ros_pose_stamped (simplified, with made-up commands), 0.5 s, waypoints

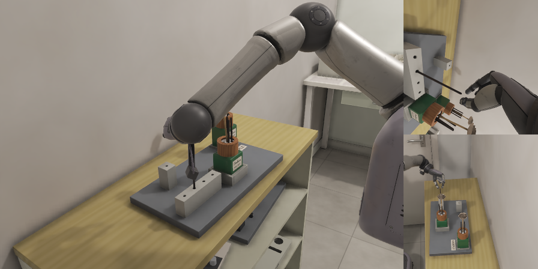R 505 27 207, 11 -81 -58, 99 13 1, 4, tips 12 27 105, 13 51 106, 5 37 62, -8 34 55. Base. Camera 40 543 548, 58 -69 -43, -78 -62 -5
pose: {position: {x: 0.5048, y: 0.0268, z: 0.2073}, orientation: {x: 0.586, y: 0.668, z: -0.299, w: 0.348}}
gripper: {position: 0.0040}
thumb: {thumb_x: 0.0124, thumb_y: 0.0273, thumb_z: 0.1050}
index: {index_x: 0.0129, index_y: 0.0512, index_z: 0.1057}
middle: {middle_x: 0.0053, middle_y: 0.0367, middle_z: 0.0620}
ring: {ring_x: -0.0084, ring_y: 0.0337, ring_z: 0.0553}
base: {forward: 0.0000, left: 0.0000, turn_left: 0.000}

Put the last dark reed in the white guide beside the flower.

pose: {position: {x: 0.5058, y: 0.0369, z: 0.1515}, orientation: {x: 0.659, y: 0.599, z: -0.339, w: 0.303}}
thumb: {thumb_x: 0.0124, thumb_y: 0.0271, thumb_z: 0.1050}
index: {index_x: 0.0128, index_y: 0.0513, index_z: 0.1056}
middle: {middle_x: 0.0052, middle_y: 0.0367, middle_z: 0.0615}
ring: {ring_x: -0.0084, ring_y: 0.0337, ring_z: 0.0547}
base: {forward: -0.0002, left: -0.0001, turn_left: 0.000}
